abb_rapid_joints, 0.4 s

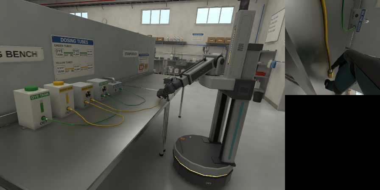R joints -34 63 43 -59 -85 49, 488 87 12, -28 -76 -59, 95 -31 -5, 16, tips 14 23 123, 15 72 123, 6 36 87, -8 31 78, -18 32 70. Torso joints 682. Base. Camera 557 1558 443, 8 -96 -27, -99 -10 6
MoveAbsJ [-34.3,63.4,43.3,-58.5,-85.1,49.2], vmax, fine, tool0;
g_MoveTo 15.6;
Set_thumb [14.4,23.3,122.6];
Set_index [14.8,71.8,123.2];
Set_middle [6.5,35.9,86.7];
Set_ring [-8.4,31.0,78.0];
Set_little [-18.3,32.3,70.1];
Set_torso [682.1];
Set_base [0.0,0.0,0.0];

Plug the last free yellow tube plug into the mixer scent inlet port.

MoveAbsJ [-34.3,63.3,43.9,-58.5,-85.0,49.3], vmax, fine, tool0;
g_MoveTo 6.3;
Set_thumb [14.4,29.3,121.6];
Set_index [15.4,62.9,122.1];
Set_middle [6.5,35.6,86.4];
Set_ring [-8.5,30.6,77.2];
Set_little [-18.1,32.4,70.4];
Set_base [0.0,0.1,0.0];
